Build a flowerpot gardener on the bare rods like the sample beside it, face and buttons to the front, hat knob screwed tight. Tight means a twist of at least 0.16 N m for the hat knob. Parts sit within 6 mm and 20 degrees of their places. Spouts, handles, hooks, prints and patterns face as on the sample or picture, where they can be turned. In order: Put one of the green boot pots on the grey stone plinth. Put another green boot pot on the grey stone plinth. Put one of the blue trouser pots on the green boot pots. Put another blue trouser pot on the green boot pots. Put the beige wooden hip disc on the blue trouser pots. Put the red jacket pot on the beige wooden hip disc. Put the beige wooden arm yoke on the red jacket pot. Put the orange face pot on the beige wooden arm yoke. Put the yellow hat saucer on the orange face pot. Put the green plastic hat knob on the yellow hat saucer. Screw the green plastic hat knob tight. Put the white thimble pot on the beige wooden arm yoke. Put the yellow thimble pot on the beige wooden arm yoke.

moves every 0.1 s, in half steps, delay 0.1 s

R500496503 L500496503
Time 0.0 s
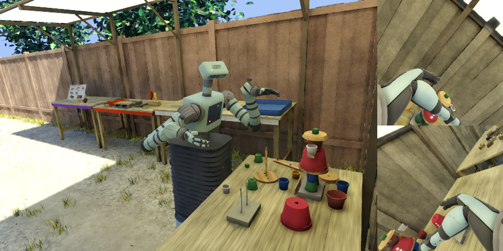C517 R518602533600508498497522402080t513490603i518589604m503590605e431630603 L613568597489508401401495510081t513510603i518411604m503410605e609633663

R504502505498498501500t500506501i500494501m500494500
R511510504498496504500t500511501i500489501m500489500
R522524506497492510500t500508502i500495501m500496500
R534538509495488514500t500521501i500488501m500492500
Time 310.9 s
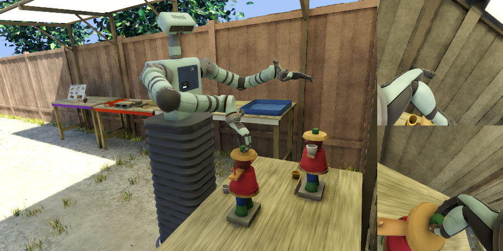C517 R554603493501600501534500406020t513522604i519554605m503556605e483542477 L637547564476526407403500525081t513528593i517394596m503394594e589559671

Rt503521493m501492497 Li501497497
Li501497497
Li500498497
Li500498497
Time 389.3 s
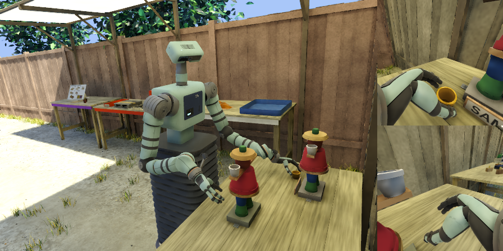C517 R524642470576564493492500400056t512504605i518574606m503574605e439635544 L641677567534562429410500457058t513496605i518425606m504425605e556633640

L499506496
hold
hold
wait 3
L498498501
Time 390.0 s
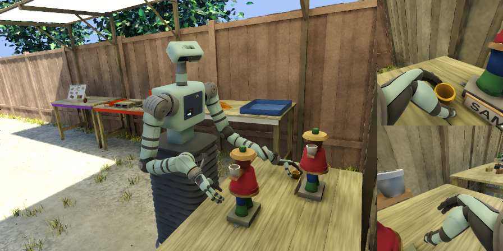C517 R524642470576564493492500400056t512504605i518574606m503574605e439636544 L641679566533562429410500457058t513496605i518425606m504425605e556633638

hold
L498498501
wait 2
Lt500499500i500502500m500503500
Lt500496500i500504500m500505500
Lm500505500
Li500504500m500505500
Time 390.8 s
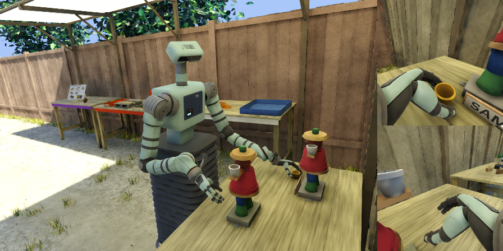C517 R524642470576564493492500400056t512504605i518574606m503574605e439636544 L641679566533562429410500457054t513494605i518427606m504428605e556633638

Lt500497500i500504500m500505500
Lt500497500i500504500m500505500
Lt500497500i500505500m500505500
Lt500496500i500505500m500505500
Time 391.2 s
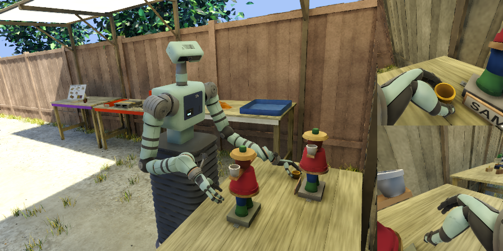C517 R524642470576564493492500400056t512504605i518574606m503574605e439636544 L641679566533562429410500457044t513490605i518433606m504435605e556633638

Lt500496500i500505500m500505500
Lt500496500i500506500m500505500
Lt500496500i500506500m500505500
Lt499500500i500506500m499500500
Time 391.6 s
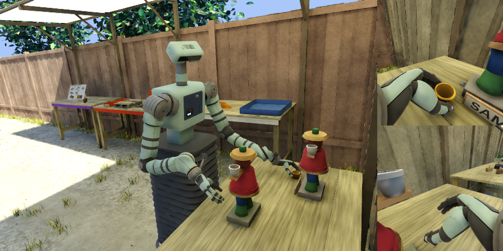C517 R524642470576564493492500400056t512504605i518574606m503574605e439636544 L641679566533562429410500457036t513488605i518439606m504440606e556633638

Lt500496499i500502499m500501499
Lt500491499i500504499m500502499
L498496501t501486498i500505498m500503499
L498486501t501488498
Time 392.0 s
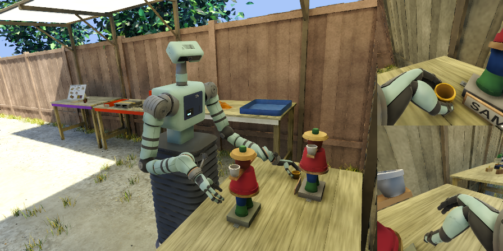C517 R524642470576564493492500400056t512504605i518574606m503574605e439636544 L641679566533562429410500457034t513486605i518439605m503440605e556633638

L497474500500502500500t501488498i499508498m500505499
L489458496500504500500
L479442488500506500500
L466430478500512500500
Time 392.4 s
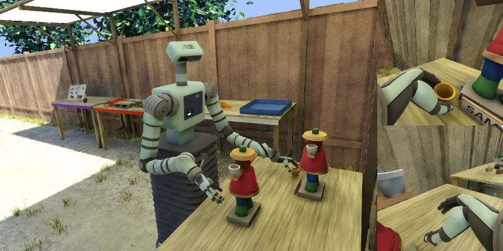C517 R524642470576564493492500400056t512504605i518574606m503574605e439636544 L640673565532563429409500459033t513486604i517439605m503441605e556634640

L453426470500516500500e498500521
L445422463500518500500e500500517
L443420463500520500500e502500509
L443418463500520500500e501500502
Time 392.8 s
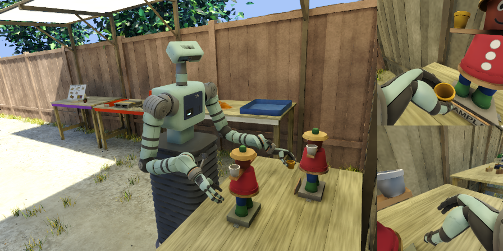C517 R524642470576564493492500400056t512504605i518574606m503574605e439636544 L628654556522563426404500472033t513486604i517440605m503441605e554634644

L443418460499520498500e504498495
L440420460497522500500
L439422461498522501500
L437426459500522500500
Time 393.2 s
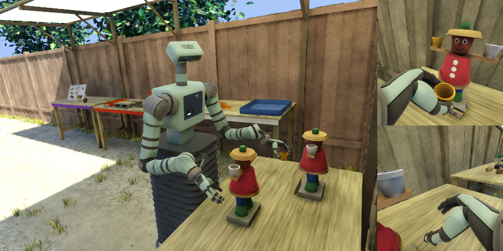C517 R524642470576564493492500400056t512504605i518574606m503574605e439635544 L614637547510563423401500487033t513486604i517440605m503441605e555634641

L437428455500522500500e525490477
L434432454500524500500e536484478
L431436454498524501500e530486470
L427440452498524501500e536480468
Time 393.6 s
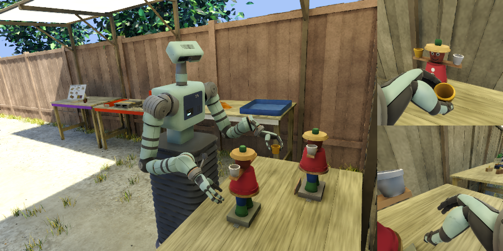C517 R524642470576564493492500400056t512504605i518574606m503574605e439636544 L599623537497563422400500505033t513486604i517440605m503441605e560631635

L426446450500526500500e531480462
L423452450500528500500e532476459
L421458447498528501500e533472458
L424460447498526501500e538466457
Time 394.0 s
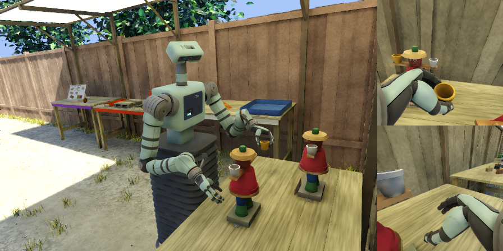C517 R524642470576564493492500400056t512504605i518574606m503574605e439636544 L582613525481563424403500524033t513486604i517440605m503441605e567626627

L426464450500526500500e539462456
L436474458500524500500e541460462
L448484466498518501500e531468472
L469500481498512501500
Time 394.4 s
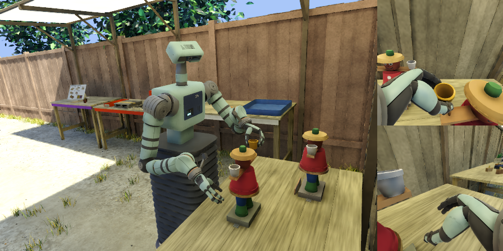C517 R524642470576564493492500400056t512504605i518574606m503574605e439636544 L568608515469563429408500540033t513486604i517440605m503441605e575619618

L487512492
L496510501
hold
hold
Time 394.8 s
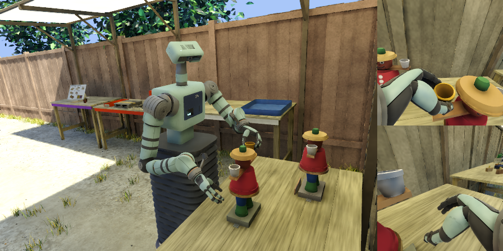C517 R524642470577564493492500400056t512504605i518574606m503574605e439636544 L566610514467563429409500542033t513486604i517440605m503441605e574619618

hold
hold
L500500500504500499500
L500502500508500497500
L500502500506500495500
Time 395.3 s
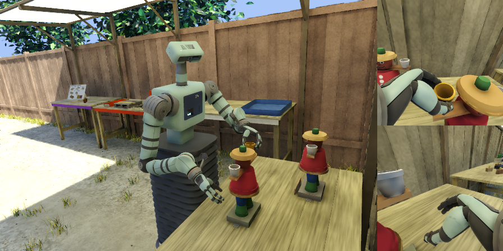C517 R524642470576564493492500400056t512504605i518574606m503574605e439636544 L566610513467564431409500542033t513486604i517440605m503441605e575619618

L500502500506500495500
L500506500
L501512502
L500520503
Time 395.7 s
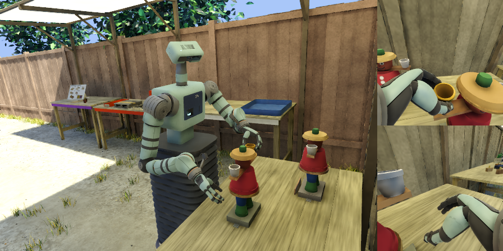C517 R524642470577564493492500400056t512504605i518574606m503574605e439636544 L566613513469568433409500542033t513486604i517440605m503441605e574618617

L500522503
L501522502
L500518500
L498508501
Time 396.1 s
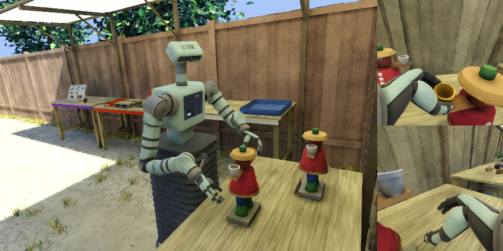C517 R524642470577564493492500400056t512504605i518574606m503574605e439636544 L566618513469568433409500542033t513486604i517440605m503441605e574619618

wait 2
Lt500491499i500505500m500504499
Lt500497500i500502500m500501500
Lt500501500i500499500m500499500
Lt500501500
Lt500502500i500498500m500498500
Lt500502500i500497500m500497500
Lt500505500i500494500m500493500
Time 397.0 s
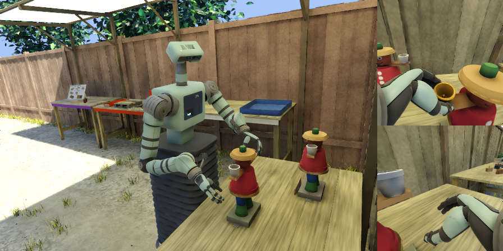C517 R524642470577564493492500400056t512504605i518574606m503574605e439636544 L566618513469568433409500542038t513488605i518438605m503439605e573620619

Lt500508500i500490500m500488500
Lt500505500
hold
Li500498500
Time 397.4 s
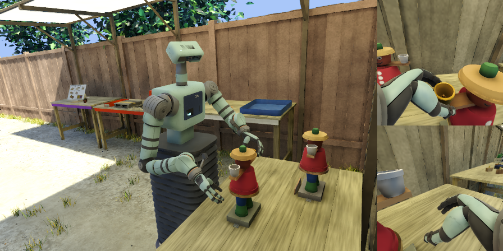C517 R524642470577564493492500400056t512504605i518574606m503574605e439636544 L566618513469568433409500542053t513495605i518429605m503429605e573620619

hold
Li500499500
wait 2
R489496496 L502490509
R476496488e469488481 L506482515e512494509
R459494481e451482474 L512472526e518492514
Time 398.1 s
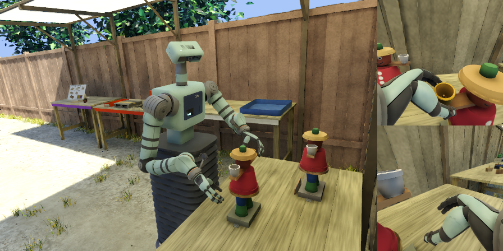C517 R523642470576564493492500400056t512504605i518574606m503574605e439635544 L566618513469568433409500542056t513495605i518427605m503427605e574620619

R442490476 L516464538e518492521
R424480472 L522460551e523494531
R413472473 L530458560
R419470478 L534462567
